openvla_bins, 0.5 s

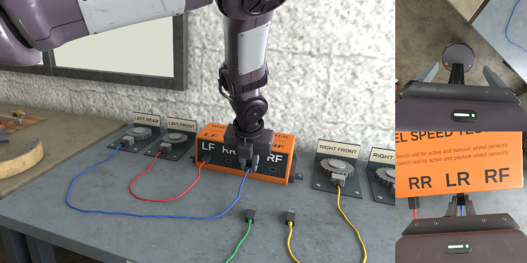R 134 88 763, 13 71 69, 93 15 -33, 18. L -493 -2 461, -1 92 38, 97 -8 22, 110. Base. Camera 1242, 1 -92 -38

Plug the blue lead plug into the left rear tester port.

125 131 122 126 127 128 0 129 128 129 128 128 128 255 128 128 128
